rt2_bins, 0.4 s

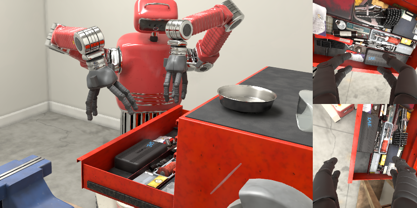R 698 -271 208, 7 29 -95, 53 80 28, 126, tips 18 -74 147, 18 74 147, -18 74 147, -18 -74 147. L 583 -28 213, 14 -4 -99, 84 -53 14, 74, tips 18 50 148, 18 -40 147, -18 -40 147, -18 40 147. Camera 1943 -449 658, -92 24 -32, 24 97 4

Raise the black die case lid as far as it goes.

0 176 149 88 152 131 85 0 128 128 128 128 128 128 128 128 128 128 128 128 134 100 74 118 121 204 84 128 125 128 128 128 128 128 128 128 128 128 128
